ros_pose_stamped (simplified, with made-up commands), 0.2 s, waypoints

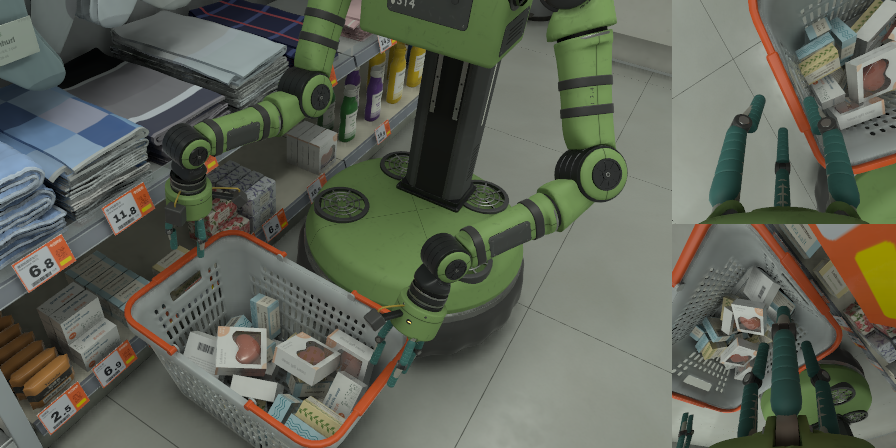R 493 -267 355, 3 -8 -100, -23 -97 7, 51. L 487 187 300, 39 -10 -91, -4 -99 9, 51. Camera 1073 402 1149, -65 -38 -65, -54 84 5
right_pose: {position: {x: 0.4929, y: -0.2669, z: 0.3546}, orientation: {x: 0.993, y: -0.113, z: 0.018, w: 0.038}}
right_gripper: {position: 0.0513}
left_pose: {position: {x: 0.4875, y: 0.1874, z: 0.2996}, orientation: {x: 0.978, y: -0.008, z: 0.202, w: 0.050}}
left_gripper: {position: 0.0513}

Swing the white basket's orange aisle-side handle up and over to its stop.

right_pose: {position: {x: 0.4771, y: -0.2866, z: 0.3366}, orientation: {x: 0.990, y: -0.057, z: 0.065, w: 0.108}}
left_pose: {position: {x: 0.4879, y: 0.1874, z: 0.2995}, orientation: {x: 0.977, y: -0.012, z: 0.206, w: 0.053}}
